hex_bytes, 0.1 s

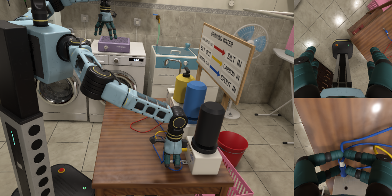R 144 629 675, 1 100 0, 2 0 100, 0, tips 19 -7 107, 19 8 108, -19 11 107, -19 -12 107. L -231 279 1367, 0 100 0, 82 0 -58, 112, tips 19 66 131, 19 -66 131, -19 -66 131, -19 66 131. Base. Camera 652, 4 45 89, 100 -8 0

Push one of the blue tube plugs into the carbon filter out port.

7B880D801800800800FFF800800800800800800800800800800800800800800800800800800000800800800800800800800800800800800800800800800
